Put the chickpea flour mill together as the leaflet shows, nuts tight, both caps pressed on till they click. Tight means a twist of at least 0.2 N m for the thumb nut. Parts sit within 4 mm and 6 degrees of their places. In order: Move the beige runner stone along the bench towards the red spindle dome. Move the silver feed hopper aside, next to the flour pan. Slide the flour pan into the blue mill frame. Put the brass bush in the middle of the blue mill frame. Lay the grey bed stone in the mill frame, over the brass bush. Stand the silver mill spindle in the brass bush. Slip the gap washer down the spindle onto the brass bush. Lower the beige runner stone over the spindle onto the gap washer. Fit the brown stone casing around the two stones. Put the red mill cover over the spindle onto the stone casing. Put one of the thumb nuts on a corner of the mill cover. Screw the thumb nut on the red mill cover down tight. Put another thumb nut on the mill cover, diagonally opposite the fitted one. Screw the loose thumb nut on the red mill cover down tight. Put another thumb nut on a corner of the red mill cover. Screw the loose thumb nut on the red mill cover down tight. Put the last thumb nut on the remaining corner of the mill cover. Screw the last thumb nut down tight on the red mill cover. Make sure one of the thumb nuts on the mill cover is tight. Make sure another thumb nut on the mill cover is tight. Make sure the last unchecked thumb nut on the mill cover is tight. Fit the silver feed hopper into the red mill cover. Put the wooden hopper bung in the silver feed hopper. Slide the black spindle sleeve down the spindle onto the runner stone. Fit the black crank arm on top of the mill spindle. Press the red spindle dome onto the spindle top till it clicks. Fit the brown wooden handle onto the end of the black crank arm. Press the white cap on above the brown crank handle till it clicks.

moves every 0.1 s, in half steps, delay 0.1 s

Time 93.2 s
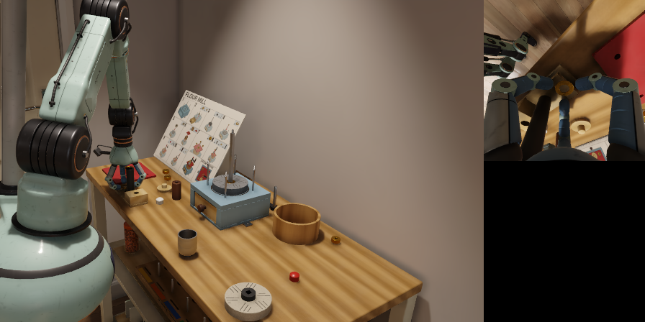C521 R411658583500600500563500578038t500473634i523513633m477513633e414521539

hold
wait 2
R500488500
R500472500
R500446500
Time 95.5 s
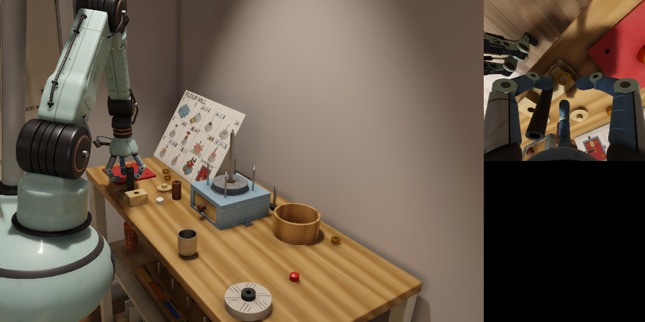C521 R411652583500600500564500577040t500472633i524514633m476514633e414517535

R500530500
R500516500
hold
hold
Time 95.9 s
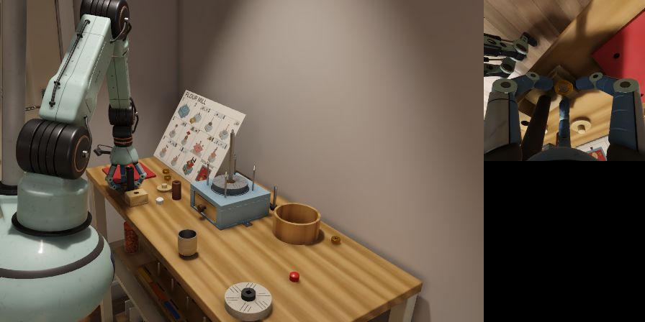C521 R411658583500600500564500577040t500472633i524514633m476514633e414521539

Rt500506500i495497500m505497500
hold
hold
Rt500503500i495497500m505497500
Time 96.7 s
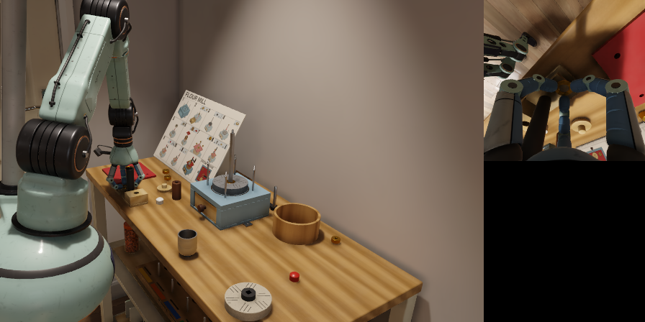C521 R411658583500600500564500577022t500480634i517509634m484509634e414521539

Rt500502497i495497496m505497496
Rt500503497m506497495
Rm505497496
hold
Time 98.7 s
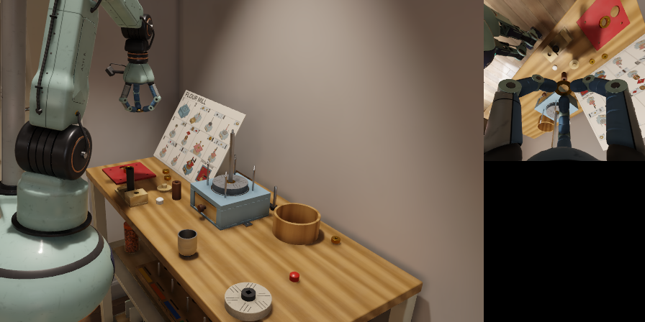C521 R429590577499600501564500577023t500479633i516509633m484509633e415496498

R621492464
R621500464
R621502464
R622502463
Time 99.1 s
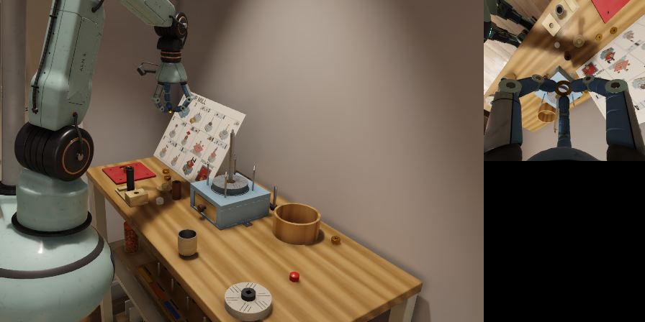C521 R454588569499600500564500577023t500479633i516509633m484509633e419496494

R621502464
R622504463
R621504464
R617502466
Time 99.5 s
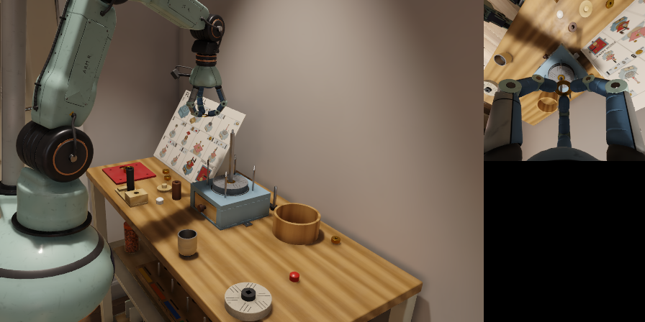C521 R480588561499600500564500577023t500479633i516509633m484509633e426498497

R606504468500498497500
R573514478t500503499i494497496m505497497
R537524488
R515518497
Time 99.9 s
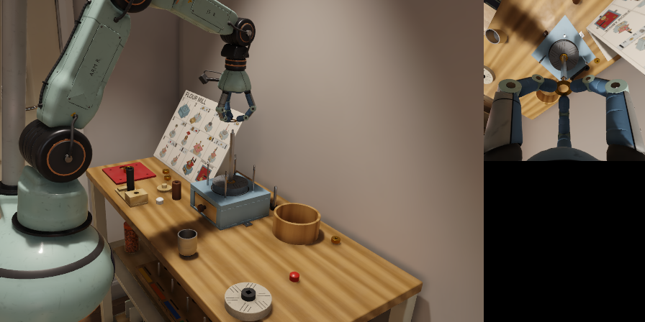C521 R498590555499600501563500578023t500479633i516509633m484509633e435502499

hold
hold
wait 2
R500502500
R497506500
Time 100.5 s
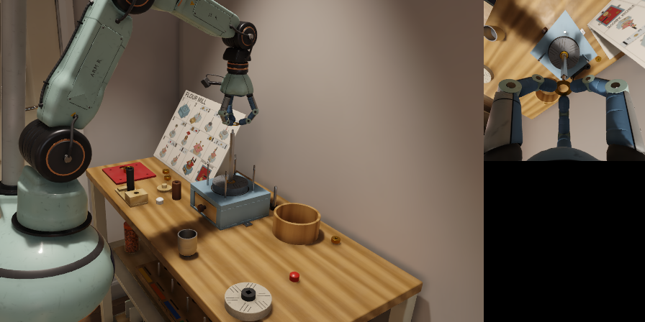C521 R499591555500600500563500578023t500479633i516509633m484509633e437503500

R497508500
R497510500
R497512500
R499512502
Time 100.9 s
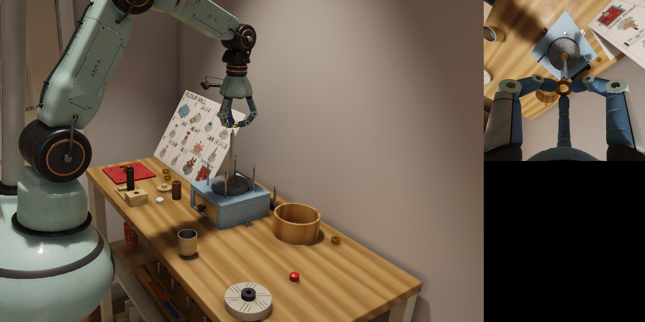C521 R499593555500600500563500578023t500479633i516509633m484509633e437503500

R499510502
R499510502
R500512500
R500512500
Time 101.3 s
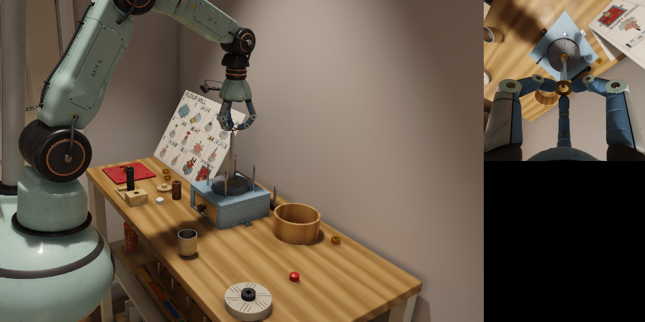C521 R498595555500600500563500578023t500479633i516509633m484509633e437504501

R500510500
R500510500
R500512500
R500512500
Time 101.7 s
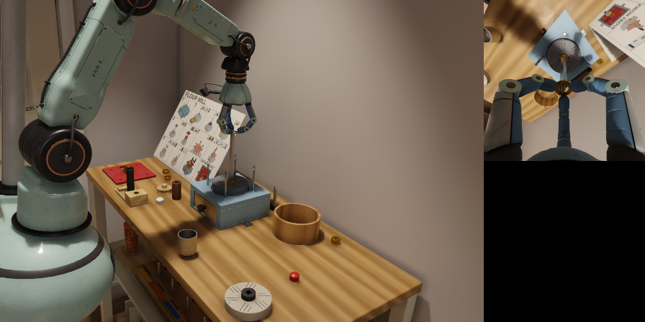C521 R499598555500600500563500578023t500479633i516509633m484509633e438504501

R500510500
R500510500
R500508500
hold
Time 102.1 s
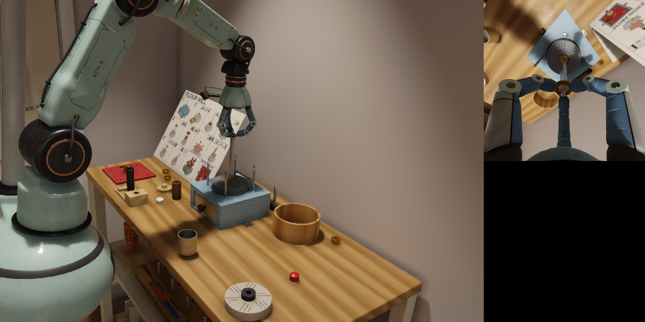C521 R499600555500600500563500578023t500479633i516509633m484509633e438504502

hold
hold
R500512500
R498524499
R500536500
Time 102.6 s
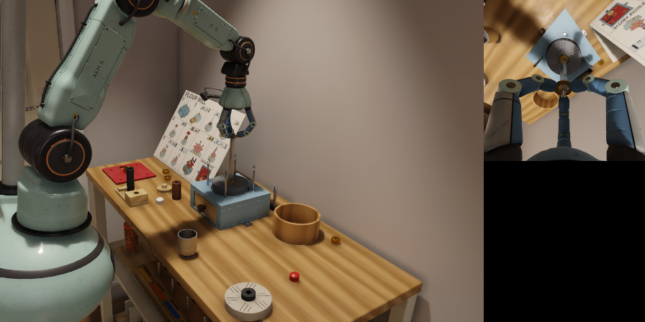C521 R499601555500600500563500578023t500479633i516509633m484509633e439505502

R500546500
R500550500
R500548500
R498540499
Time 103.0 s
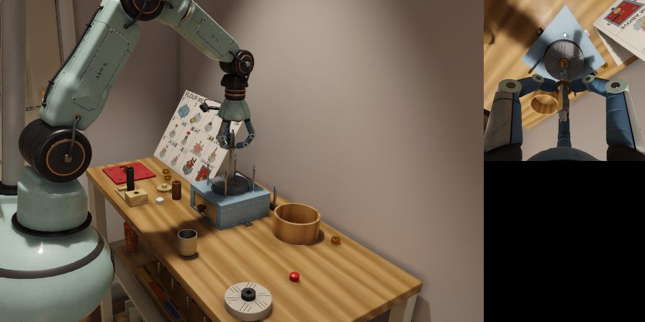C521 R498611555500600500563500578023t500479633i516509633m484509633e441507504

R498530499
R500516500
hold
hold
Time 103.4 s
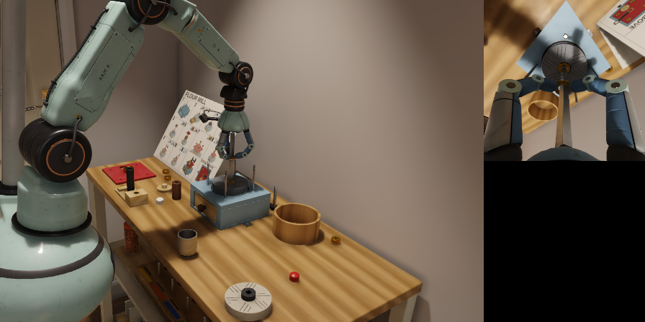C521 R498617555500600500563500578023t500479633i516509633m484509633e443509506

hold
Rt500502499i497498498m503499499
Rt500501500i499500500m501500500
Rt500498500i502501500m498501500
Rt500495500i504502500m496502500
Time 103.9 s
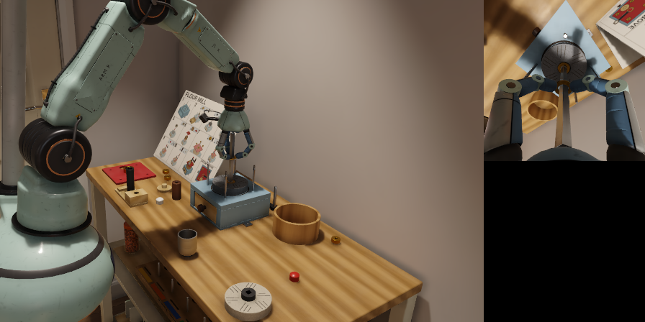C521 R498617555500600500563500578023t500479633i516509633m484509633e443509506

Rt500492500i508505500m492505500
Rt500495500
hold
hold
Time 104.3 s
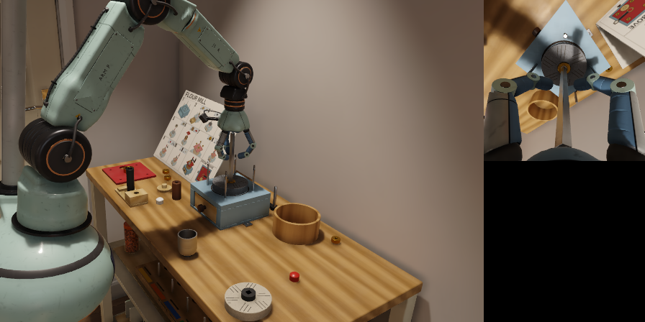C521 R498617555500600500563500578035t500473633i521512633m479512633e443509506

hold
hold
hold
R500486500
R500468500
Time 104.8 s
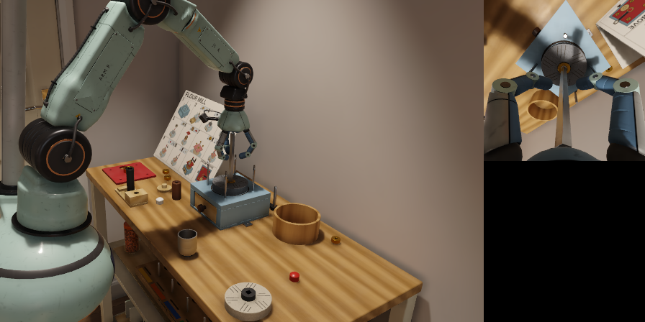C521 R498617555500600500563500578040t500472633i524514633m476514633e443509506

R500440500
R500416500
R500402500
R500408500
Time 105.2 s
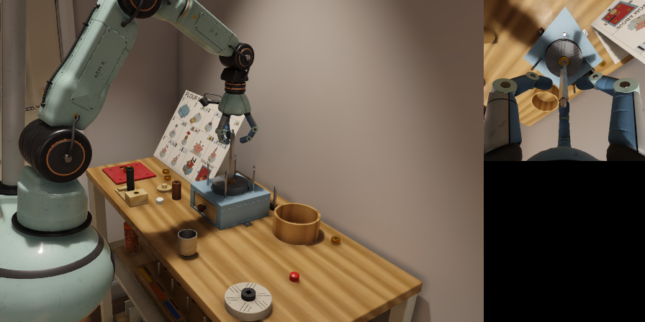C521 R498602555500600501563499578040t500472633i524514633m476514633e439505503

R500432500
R502458501
R502480501
hold
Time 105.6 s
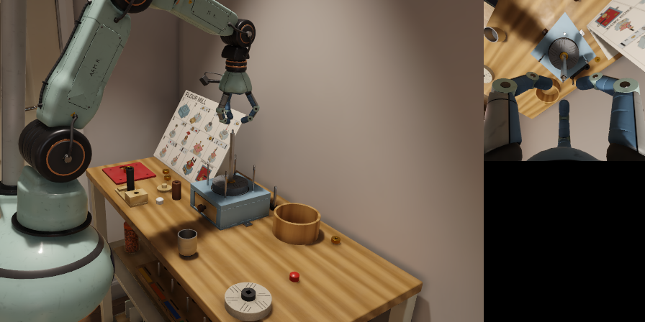C521 R498589555500600500563500578040t500472633i524514633m476514633e436503500

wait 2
Rt500498502i502501502m498501502
Rt500487509i512507509m488507509
Rt500469515i528517515m472517515
Rt500458511i537522511m463522511
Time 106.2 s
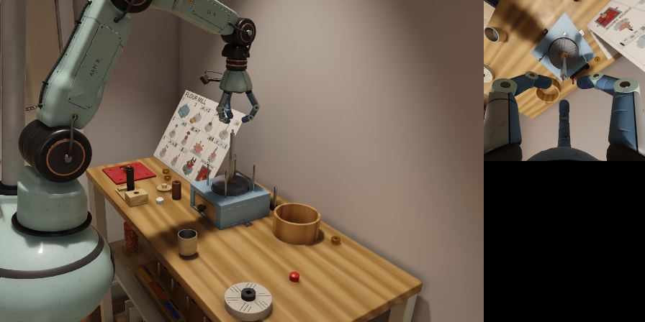C521 R498589555500600500563500578043t500470635i526514634m474514634e436503500

Rt500462504i533519504m467519504
Rt500477499i521512499m479512499
Rt500490498
hold
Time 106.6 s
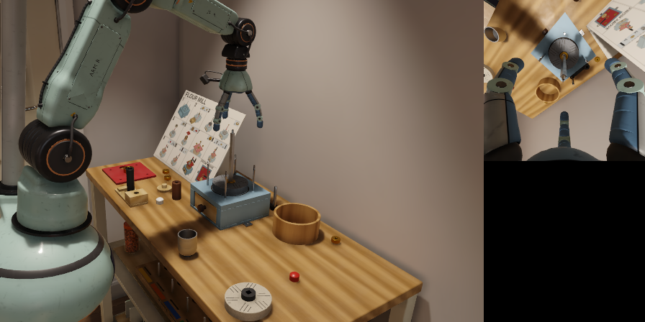C521 R498589555500600500563500578135t500424648i565538648m434538648e436503500

hold
R501486493t500512500i489494500m511494500
R503474477t500513500
R506478439t500511500i492495499
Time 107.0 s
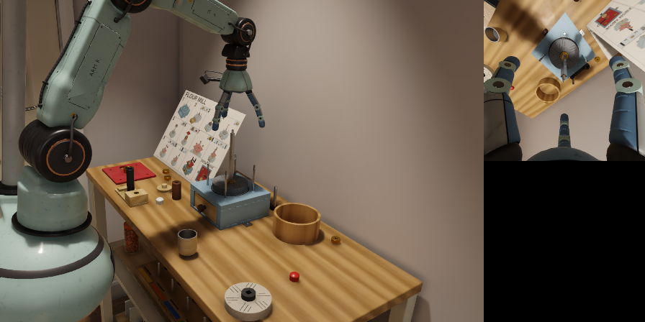C521 R499588555500600500563500578141t500422647i568540648m432540648e435502499

R511492405t500506500i492495499m507496499
R514498384t500505499i491495499m508495499
R513500379t500504500i491495500m509495500
R514500377t500506500i490494500m510494500
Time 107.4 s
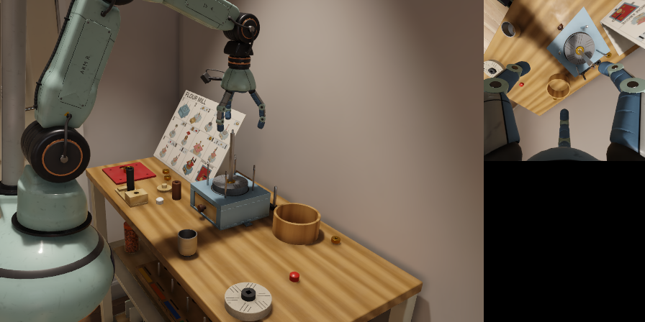C521 R500585540500600501563499578116t500434647i557533647m443533647e430498491

R514500374t500507500i489494500m510494500
R514500377t500508500i490494500m510494500
R514500377t500508500i490494500m510494500
R514500377t500508500i490494500m510494500
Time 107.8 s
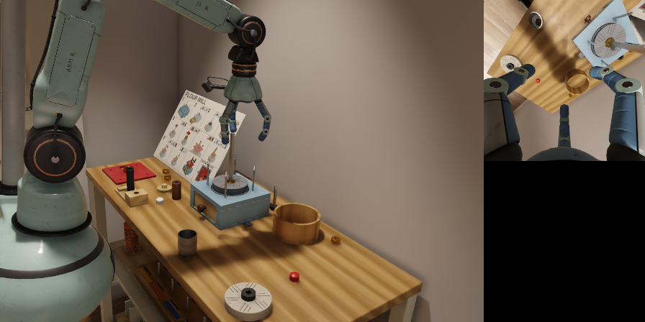C521 R503585513500600501563499578092t500442647i545526647m454526647e425495483

R514500377t500508500i490494500m510494500
R515500375t500508500i491495500m510494500
R515502375t500511500i495497500m505497500
R515508375t500512500i497498500m504498500
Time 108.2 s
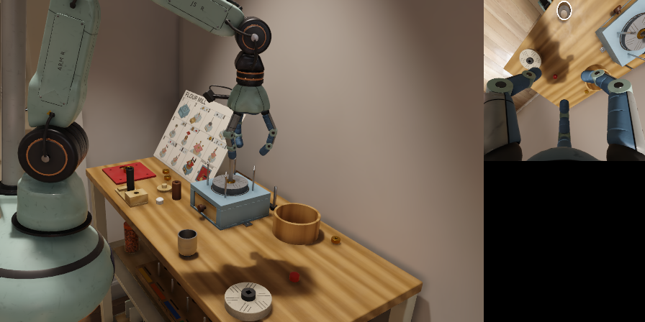C521 R506585483500600501563499578065t500453647i532518647m468519647e423495479

R514520380t500502500i498499500
R514542390t500503499i493496498m507496498
R513566401t500505500i499500500m501500500
R510592425t500505499i497499499m503498499
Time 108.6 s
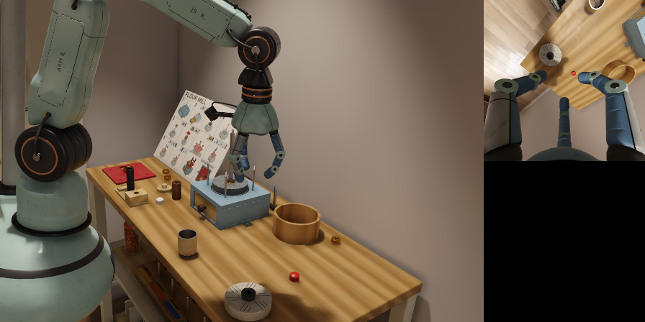C521 R508590457500600501563499578052t500461647i527516646m472516647e429496475

R506610449t500507499i495497499m505497499
R504620472t500502500i503501500m498501500
R501622488i504502501
R501620498
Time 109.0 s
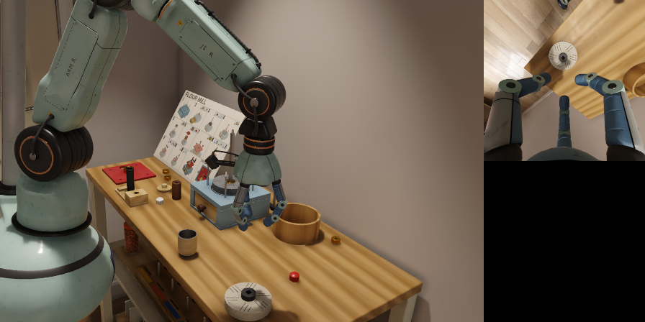C521 R509609445500600501563499578042t500468646i524514645m476514646e442501469

R499614502
R500584503
R499556502498500499500
R500526500
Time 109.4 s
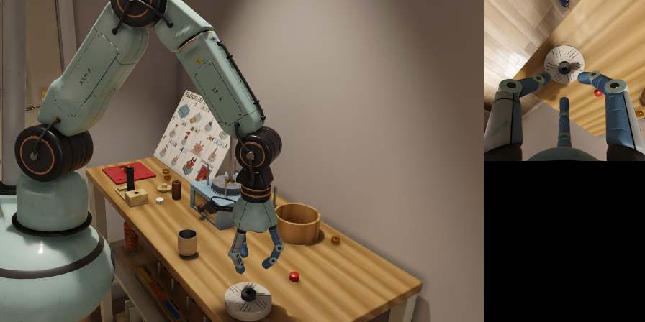C521 R509635445499600501563500578049t500467646i528516647m472516646e455508466

hold
hold
hold
hold
R499512502
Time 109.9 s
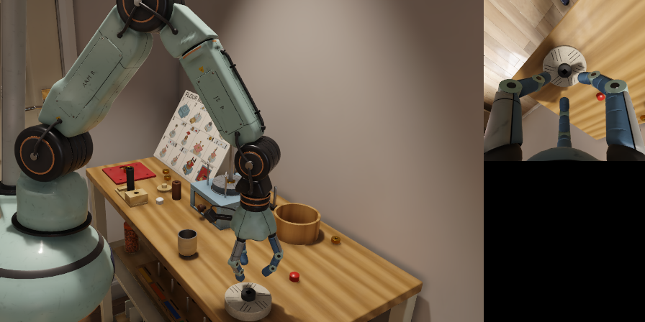C521 R509638445500600500563500578049t500467646i528516647m472516646e457510465

R499524502
R502536501
R502542501
R500542500
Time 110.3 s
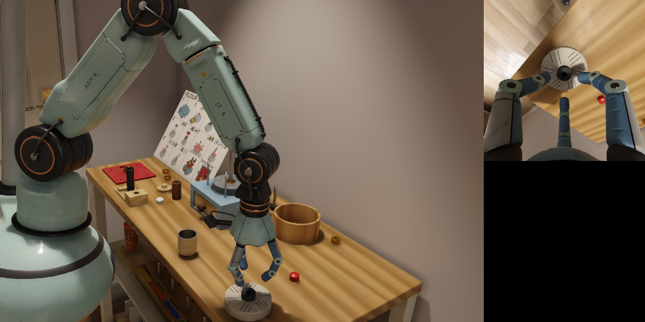C521 R509642445500600500563500578049t500467646i528516647m472516646e460512465

R500540500
R500534500
R500526500
R500514500
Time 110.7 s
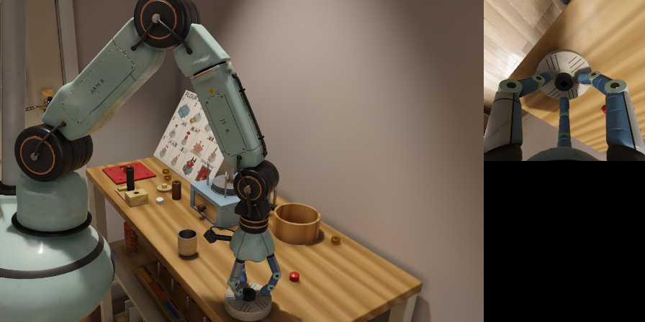C521 R510652445500600500563500578049t500467646i528516647m472516646e465517463

hold
hold
Rt500505500i496498500m503498500
hold
Rt500505500i496498500m503498500
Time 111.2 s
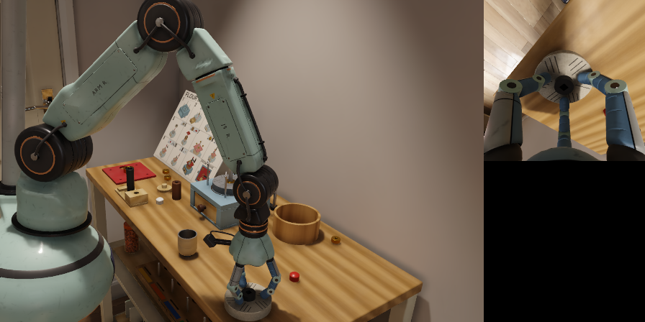C521 R510653445500600500563500578047t500469647i528516647m472516646e466518463

Rt500505500i496497500m503498500
Rt500505500i496497500m503498500
Rt500505500i496498500m503498500
Rt500505500i496498500m503498500
